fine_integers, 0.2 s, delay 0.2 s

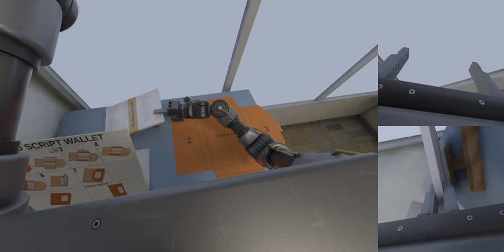R 528 74 87, 25 95 -21, 1 -22 -98, 11. L 607 388 723, 81 -35 46, 54 76 -37, 110. Base. Camera 118 -10 626, 50 -8 -86, -16 -99 0
52755,7416,8654,-17811,1705,-2274,1091,60659,38803,72274,-108,11197,-7546,11000,0,0,0

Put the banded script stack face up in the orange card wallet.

52717,7430,12932,-17456,1635,-2363,0,60563,38740,72329,-102,11193,-7543,11000,0,0,-1
